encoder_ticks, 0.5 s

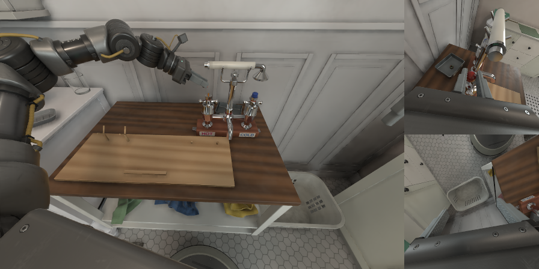R joints -27 146 43 97 -83 48 135, 472 -360 271, 0 0 -100, 0 100 0, 110. L joints 112 46 -101 94 -33 26 -87, 636 158 225, 32 -78 -53, -92 -39 1, 21. Torso joints 580. Base. Head 16 44. Camera 129 22 459, 69 20 -70, 28 -96 0
1744,3714,2540,3149,1103,2591,3579,110,3324,2574,902,3120,1671,2347,1055,21,580,0,0,2048,2230,2551

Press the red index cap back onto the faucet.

1744,3714,2540,3150,1104,2591,3579,110,3308,2575,910,3174,1681,2290,1077,9,580,0,0,2048,2229,2551
